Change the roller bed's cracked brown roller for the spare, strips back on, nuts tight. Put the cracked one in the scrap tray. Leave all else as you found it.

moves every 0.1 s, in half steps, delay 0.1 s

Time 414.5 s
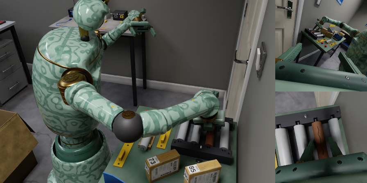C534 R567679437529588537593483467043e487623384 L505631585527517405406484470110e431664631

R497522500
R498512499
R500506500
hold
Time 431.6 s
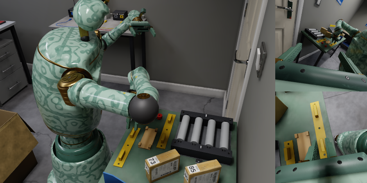C534 R485680443482586453406499534024e498618398 L505631585527517405406484470110e431664631

R500534500
R500532500
R499524502
R499512502
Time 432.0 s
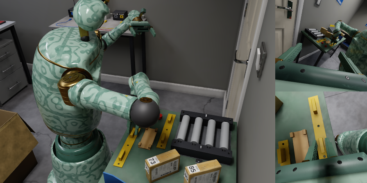C534 R485686443482586453406499534024e499622399 L505631585527517405406484470110e431664631

hold
hold
R498500499501500498476
hold
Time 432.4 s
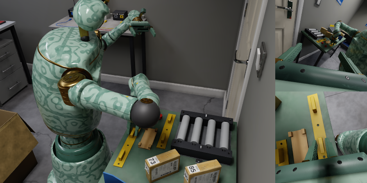C534 R485687443482587453406499534016e499623398 L505631585527517405406484470110e431664631

hold
hold
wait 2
R500484500
R500462500
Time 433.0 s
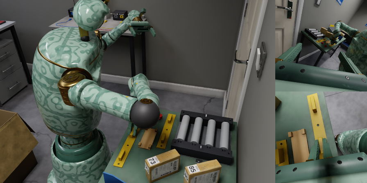C534 R485685443483587454406499533011e499622398 L505631585527517405406484470110e431665631

R500430500
R500404500
R505390497500498500500
R514386493502490501500
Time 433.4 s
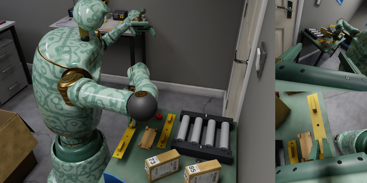C534 R486668442483587454406499533011e496610396 L505631585527517405406484470110e431665631

R536396481507470501500
R559414469514450502500
R578444460516434500500
R588474455514424499500
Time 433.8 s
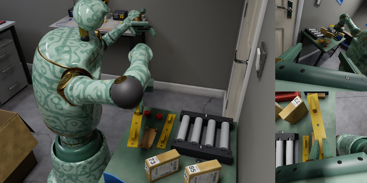C534 R496651437496591459400497501011e483596389 L505631585527517405406484470110e431664631

R600490450511412496500
R610494448507406492500
R610496445499404489500
R604502448493410486500
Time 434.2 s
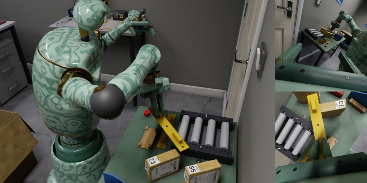C534 R518649427523593471420502440011e472599379 L505631585527517405406484470110e431665631

R595520453489418485500
R585542458488426484500
R562572469488446487500e479548476
R537588482491466489500e489538485
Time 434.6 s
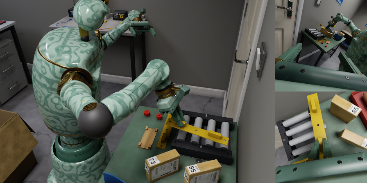C534 R535658418544588482459502409011e466609373 L505631584527517405406484470110e431665631

R518580492494482495500e499530492
R503556497
R498530499500498500500
hold
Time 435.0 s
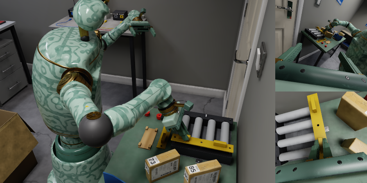C534 R538670417548586483467500406011e466613372 L505631585527517405406484470110e431664631

hold
hold
R499506502
R500514503
R500518503
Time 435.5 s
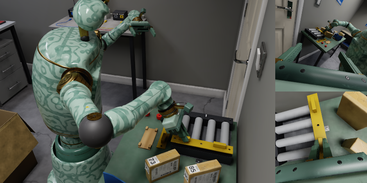C534 R538672417547586484467500406011e466614372 L505631585527517405406484470110e431664631

R502518501
R500518500501500498500
R498516499
R497508500
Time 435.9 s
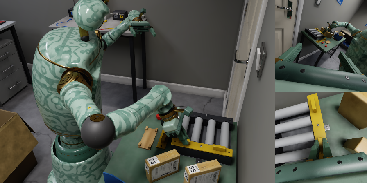C534 R538676418548586484467501406011e467615372 L505631585527517405406484470110e431664631

hold
hold
R500502500500500500513
hold
R500502500
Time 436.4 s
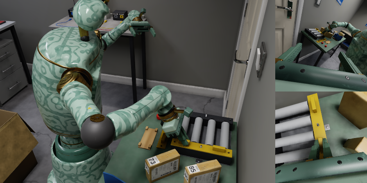C534 R538676418547586484467501406024e467615372 L505631585527517405406484470110e431664631

hold
R497496500
R500484500
R500470500
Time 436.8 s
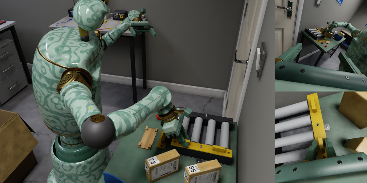C534 R538675418548586484467501406024e467615372 L505631585527517405406484470110e431664631

R497460503499494502500
R492456506499486504500
R488470511501476508500
R484490515501464511500
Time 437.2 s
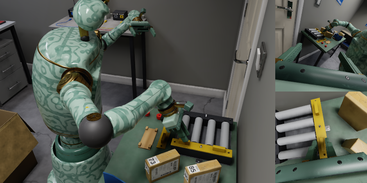C534 R537668419547587487473500404024e464613371 L505631585527517405406484470110e431664631

R476504524501444514500
R468508533501426514500
R463510539502414513500e471510488 Le500502500
R462510541506408508500
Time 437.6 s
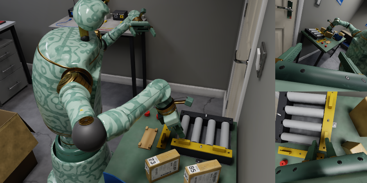C534 R532669424540592506517499401024e459616369 L505631585527517405406484470110e431664631

R460508542510404501500
R460508539514408493500
R463506536515418489500
R469508532515428486500
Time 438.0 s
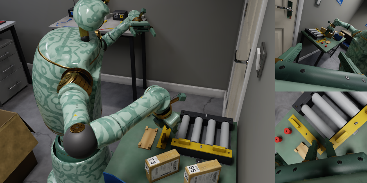C534 R524670433527590535574504433024e454620367 L505631585527517405406484470110e431665631

R476518524512444486500
R481530518511458488500
R487536512507476492500
R493532505503490497500
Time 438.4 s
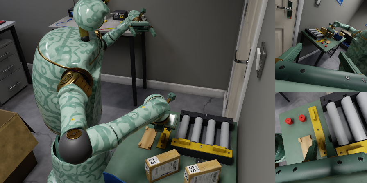C534 R519675437519584551594500465024e452623366 L505631585527517405406484470110e431665631

R496520502
hold
R500500500
hold
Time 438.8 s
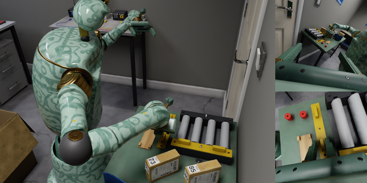C534 R519679438518584552594500467024e452623366 L505631585527517405406484470110e431665631

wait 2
R497514500
R499528502
R499534502
R500532500
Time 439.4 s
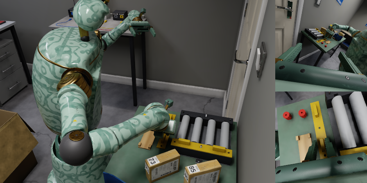C534 R519682438518584552594500467024e453624366 L505631585527517405406484470110e431665631

R498522499
R498512499
hold
R500502500
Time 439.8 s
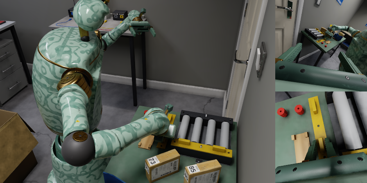C534 R519687438518584552594500467024e453625366 L505631585527517405406484470110e431665631

R500500500501500498476
hold
hold
hold
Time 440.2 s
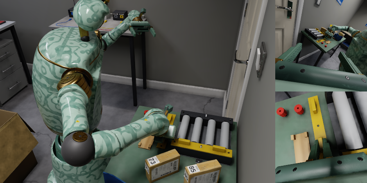C534 R519687438519583552594500467011e453625366 L505631585527517405406484470110e431665631

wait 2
R499484502
R499466502500500500500
R503438503499504502500
R509414505497510503500
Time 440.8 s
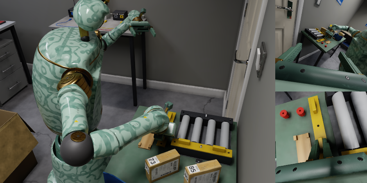C534 R519680438519584551594500466011e452624366 L505631585527517405406484470110e431665631

R524408515492528509500
R537420527489546512500
R551448536487560512500e576444529
R556476539486570509500e584438544
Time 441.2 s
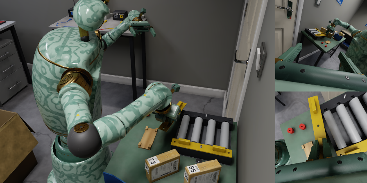C534 R526664443526589538580503439011e462615370 L505631585527517405406484470110e431664631

R561494543489580506500
R568500547492590501500
R573500551492594493500
R570500551496594486500
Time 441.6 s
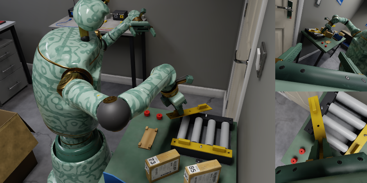C534 R540664453539591510528499404011e483604385 L505631585527517405406484470110e431665631

R563500547500584482500
R555502540502572480500
R541510529503554481500e547492571
R528520519503538484500
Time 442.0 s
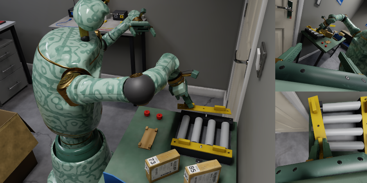C534 R552665461549586487476499403011e497601404 L505631585527517405406484470110e431665631

R515528510501522490500
R505530504
R500520500
R498506499
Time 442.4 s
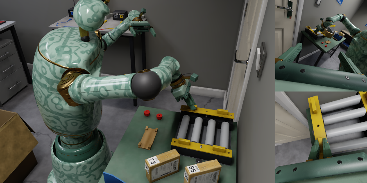C534 R554670463552584483467501406011e501603408 L505631585527517405406484470110e431665631

hold
hold
R499508502
R500514503
R500520503
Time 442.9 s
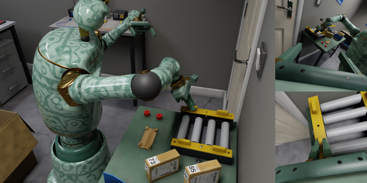C534 R554672463551584482467501406011e501604408 L505631585527517405406484470110e431665631

R500520500
R498520499
R497516500
hold
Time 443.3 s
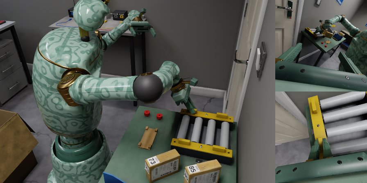C534 R554676463552584482467501406011e502606409 L505631585527517405406484470110e431665631

hold
R497506500500500500513
hold
hold
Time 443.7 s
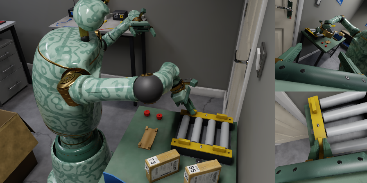C534 R554676463552584482467501406024e502606409 L505631585527517405406484470110e431665631

R500502500
R500500500
R500488500
R499472502499498502500
R493458502497494503500
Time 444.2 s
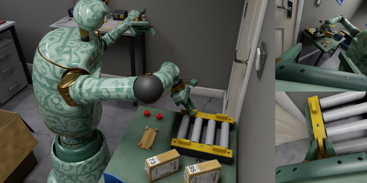C534 R554674463551584482467500406024e502605409 L505631585527517405406484470110e431665631

R483458504493488508518
R469474508490476515500
R455498511484464521500
R433516518482446529500
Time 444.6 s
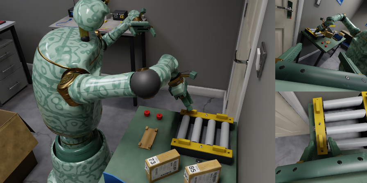C534 R548669465546587484484491402042e500600408 L505631585527517405406484470110e431665631

R414524523477428538500
R398526528477414541500
R391528530480408544500e497490503 Le500498500
R389530530486404543500e502498501
